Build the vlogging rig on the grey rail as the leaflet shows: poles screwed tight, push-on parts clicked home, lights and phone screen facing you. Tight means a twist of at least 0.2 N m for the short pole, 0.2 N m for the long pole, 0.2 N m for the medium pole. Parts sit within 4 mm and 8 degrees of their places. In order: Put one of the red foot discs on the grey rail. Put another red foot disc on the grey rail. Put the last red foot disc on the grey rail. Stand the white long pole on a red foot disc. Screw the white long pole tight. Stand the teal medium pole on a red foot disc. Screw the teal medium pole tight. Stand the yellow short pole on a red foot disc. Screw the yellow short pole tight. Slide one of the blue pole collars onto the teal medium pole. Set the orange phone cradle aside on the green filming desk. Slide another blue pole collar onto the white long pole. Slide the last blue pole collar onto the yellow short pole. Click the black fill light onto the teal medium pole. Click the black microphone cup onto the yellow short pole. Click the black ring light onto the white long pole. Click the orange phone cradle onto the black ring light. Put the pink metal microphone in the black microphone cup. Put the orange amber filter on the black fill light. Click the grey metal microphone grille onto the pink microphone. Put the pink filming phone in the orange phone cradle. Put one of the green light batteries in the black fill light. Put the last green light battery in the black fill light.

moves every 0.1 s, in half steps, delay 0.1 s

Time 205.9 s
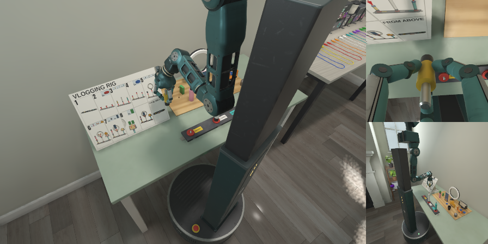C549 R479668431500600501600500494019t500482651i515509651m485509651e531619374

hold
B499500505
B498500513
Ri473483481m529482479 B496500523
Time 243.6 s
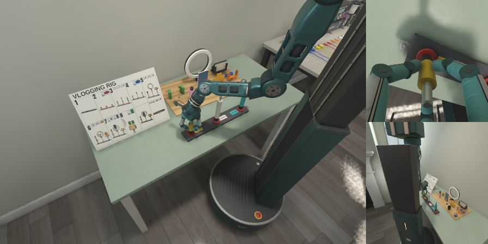C549 R510696408501600500594499534020t500482651i515509651m484509652e586620400

R502500502500552502500t500499500i501501500m499501500
R500500500500520502500t500499499i502501499m499501499
R498500500500504502500t500498499i503502499m498501499
Rt500494500i506503500m495503500
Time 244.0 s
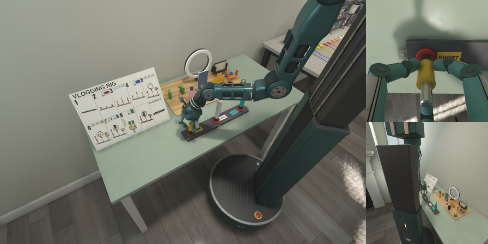C549 R510696408500600500600500504025t500479651i517510651m482510652e590620399

Rt500494501i506503501m495503501
R500498500500498500500
R502500500500474500500
R500500502500442500500m499501500
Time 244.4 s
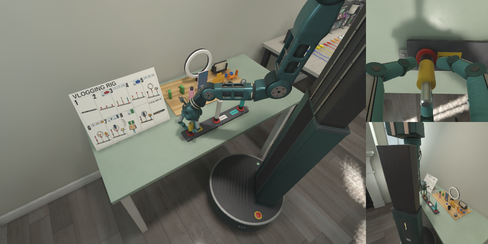C549 R510696408500600499600500507037t500473652i523513652m477513652e590620399

R498500502500424500500
R498498500500408500500
R498498500500396500500
R498500500500392500500
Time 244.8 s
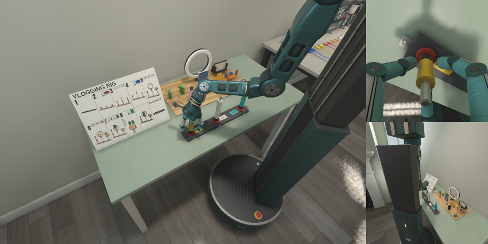C549 R510696408501600500577500564038t500473652i523513652m476514652e585620401

R498500500500390500500
R498500500498390500500
R498498502498390500500
R500498502500390498500
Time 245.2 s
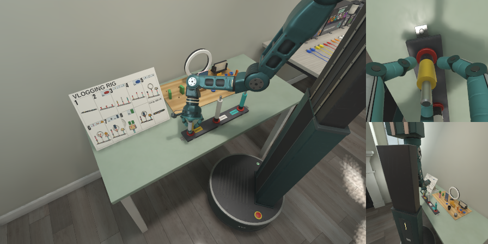C549 R510696408500600500505500600038t500473652i523513652m476514652e572617406

R500500500502392498500
R500500498500392500500
R500498498500390500500
R500498500500390498500
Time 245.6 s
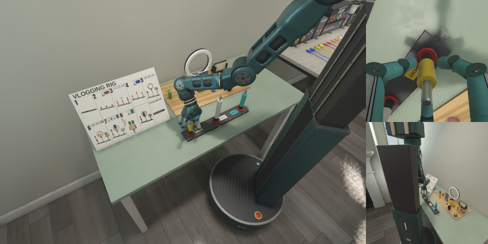C549 R510696408500600500430500571038t500473652i523513652m476514652e558611407

R500500500500392498500
R498500498500392500500
R500500498500390500500
R502500500500390500500
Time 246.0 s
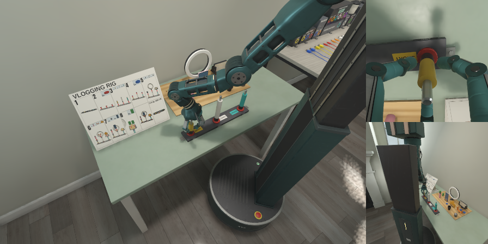C549 R509696408500600500400500496038t500473652i523513652m476514652e551608403

R500500500502390500500
R500498498502392500500
R500498498500392500500
R502500500500392500500
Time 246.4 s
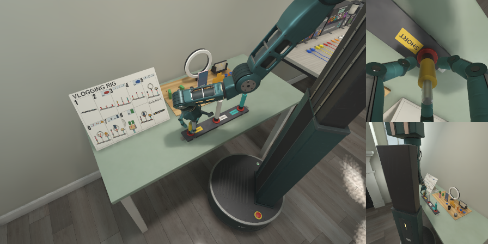C549 R509695408500600500435500424038t500473652i523513652m476514652e557612397

R502500500500392500500
R502500500500390502500
R502500500500392502500t500502500i499499500m502499500
R502500500500392500500t500508500i494496500m506496500
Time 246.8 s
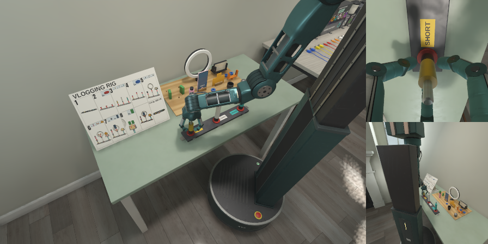C549 R510695408500600500513500401038t500473652i523513652m476514652e573617396

R502500502500392500500t500511500i491495500m510494500
R502502502500402502500t500506498i492495497m508495497
R502502500498410502500t500501500i499500500m501500500
R500500500498432500500t500504498i495497498m506496497
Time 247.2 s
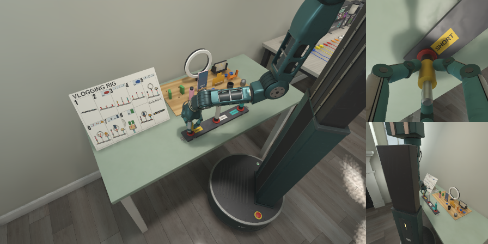C549 R510695408500600500579500438022t500480652i516509651m482510652e586620398

R500500502500468500500t500517493i482489490m520488489
R502500500500512500500t500527485i469482478m532481477
R502500500500554500500t500527484i469482476m533481475
R500500500500582500500i469482476m533481475
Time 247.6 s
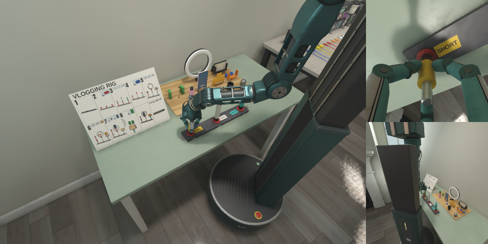C549 R510695408500600500585500448019t500482652i515509651m484509652e589620398

R500500500500598500500t500521488i475486483m527484482
R500500500500604500500t500523487i473485481m529483480
R500500500500606500500t500525485i470483478m532481476
R498500500500608500500t500528483i468481474m534480473
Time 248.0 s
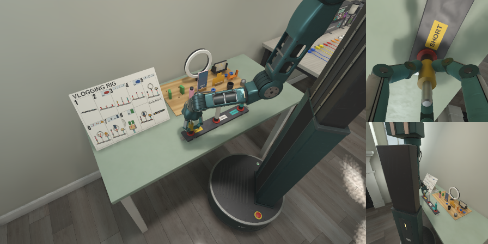C549 R510695408499600500528500404019t500483651i515509651m484509652e580619397

R498500500500608500500m534480473
R498498502500606498500m534480473
R498498502500606498500m534480473
R498498502500608500500
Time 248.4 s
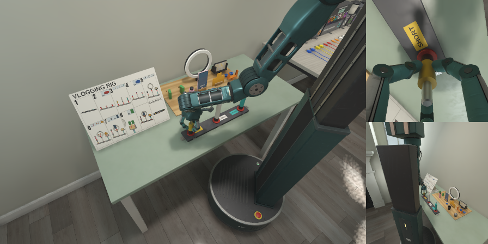C549 R510695408500600501442500419019t500483651i515509651m484509651e561613396

R498498502500608500500
R498498502498606500500
R498498502498606500500
R498498502498608500500
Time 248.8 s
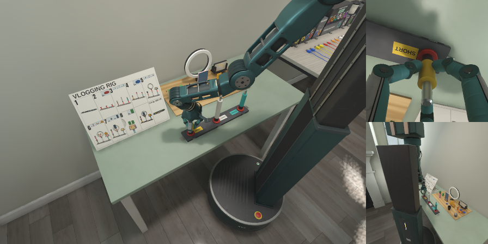C549 R510696408500600501403500476019t500483651i515509651m484509651e553609399

R498498504498608500500
R498498504500608502500
R500498504500608502500
R500498504498608502500
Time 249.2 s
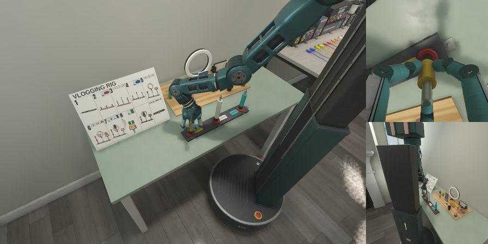C549 R510696408501600501416500554019t500483651i515509651m484509651e552609405

R500498504498608502500
R500498504500608502500
R500498504500610502500
R500498504500610502500
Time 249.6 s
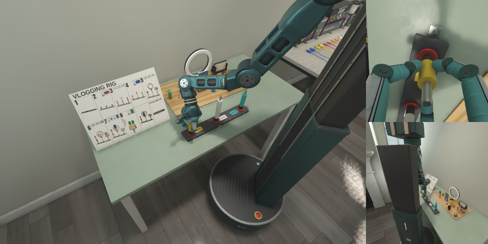C549 R510696408501600500479500598018t500483651i515509651m484509651e563614407

R502498504500612502500
R498498504500602504500m532481475
R498498502498564504500i466480473m531481475
hold
